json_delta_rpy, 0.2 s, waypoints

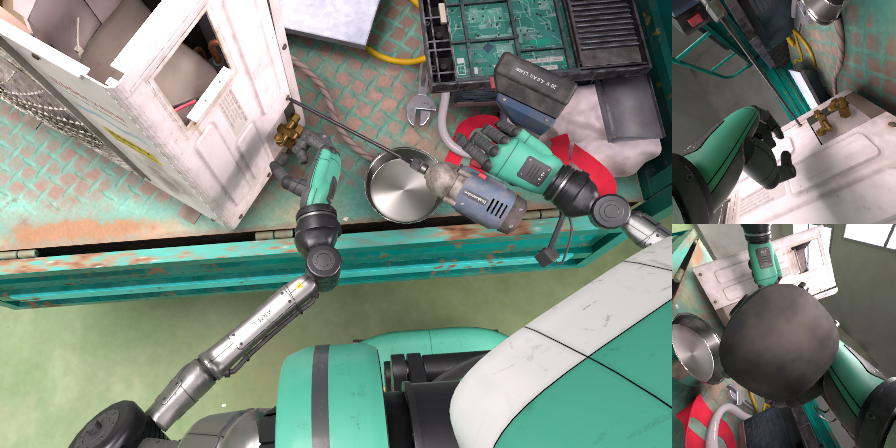R 468 -37 822, 72 35 -60, 14 77 62, 40, tips 16 6 125, 16 80 126, 6 43 76, -9 38 74, -21 36 73. L 478 265 858, 74 65 -14, -66 75 1, 10, tips 17 -29 106, 18 -65 107, 6 -43 74, -10 -40 66, -22 -39 60. Camera 112 175 1632, 29 3 -96, -7 -100 -5

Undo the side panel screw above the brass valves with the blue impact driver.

{"right": {"position": {"x": 0.2, "y": 2.0, "z": -1.6}, "rotation": {"roll": -1.4, "pitch": 0.7, "yaw": 0.3}, "grip": 0.43, "thumb": {"thumb_x": -1.0, "thumb_y": 1.0, "thumb_z": 0.0}, "index": {"index_x": 0.0, "index_y": 1.0, "index_z": 0.0}, "middle": {"middle_x": 0.1, "middle_y": -0.5, "middle_z": -3.6}, "ring": {"ring_x": -1.1, "ring_y": 2.9, "ring_z": -8.4}, "little": {"little_x": -0.7, "little_y": 2.8, "little_z": -13.3}}, "left": {"position": {"x": -0.3, "y": 1.8, "z": -0.2}, "rotation": {"roll": -0.1, "pitch": 0.0, "yaw": 0.0}, "thumb": {"thumb_x": 0.0, "thumb_y": 0.1, "thumb_z": 0.0}, "index": {"index_x": -0.5, "index_y": -0.4, "index_z": 0.5}, "middle": {"middle_x": -0.1, "middle_y": -0.4, "middle_z": 0.4}, "ring": {"ring_x": 0.0, "ring_y": 0.0, "ring_z": -0.5}, "little": {"little_x": 0.7, "little_y": 0.0, "little_z": -0.2}}}
